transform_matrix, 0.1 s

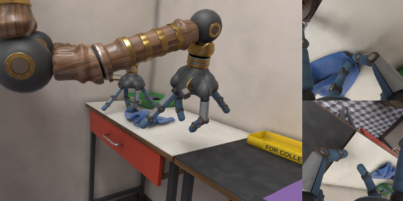R 598 -297 904, 17 24 -96, 17 95 27, 42, tips 0 -30 178, 146 0 158, 0 31 179, -146 0 157. L 695 189 819, 1 -5 -100, 2 100 -5, 4, tips 0 13 179, 143 0 160, 0 -11 179, -146 0 158. Base. Camera 94 -779 1096, 59 79 -19, 81 -58 8
right matrix: -0.971 0.168 0.170 0.598 0.207 0.948 0.243 -0.297 -0.121 0.271 -0.955 0.904; gripper: 0.042; thumb: 0.000 -0.030 0.178; index: 0.146 0.000 0.158; middle: 0.000 0.031 0.179; ring: -0.146 0.000 0.157
left matrix: -1.000 0.023 0.006 0.695 0.023 0.998 -0.052 0.189 -0.007 -0.052 -0.999 0.819; gripper: 0.004; thumb: 0.000 0.013 0.179; index: 0.143 0.000 0.160; middle: 0.000 -0.011 0.179; ring: -0.146 0.000 0.158
base: 0.000 0.000 0.000

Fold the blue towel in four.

right matrix: -0.971 0.169 0.169 0.598 0.207 0.948 0.243 -0.297 -0.119 0.271 -0.955 0.904; middle: 0.000 0.032 0.179
left matrix: -1.000 0.023 0.003 0.693 0.023 0.998 -0.052 0.189 -0.004 -0.052 -0.999 0.815; gripper: 0.001; thumb: 0.000 0.007 0.179; index: 0.146 0.000 0.158; middle: 0.000 -0.013 0.179
